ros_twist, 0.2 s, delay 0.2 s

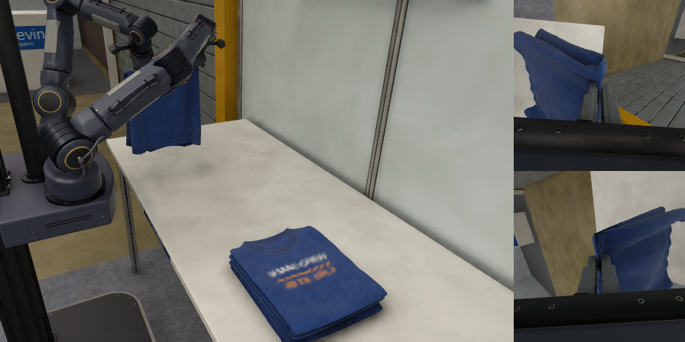R 541 218 413, 0 71 -71, 0 -71 -71, 5. L 342 218 413, 1 71 -70, 0 70 71, 5. Base. Camera 22 -1251 733, 44 78 -44, 88 -48 3

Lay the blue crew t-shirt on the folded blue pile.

right_twist: {linear: {x: -0.001, y: -0.002, z: 0.001}, angular: {x: 0.00, y: 0.00, z: 0.00}}
right_gripper: {position: 0.000}
left_twist: {linear: {x: -0.001, y: -0.002, z: 0.001}, angular: {x: 0.00, y: 0.00, z: 0.00}}
left_gripper: {position: 0.000}
cmd_vel: {linear: {x: 0.018, y: -0.292}, angular: {z: 0.00}}
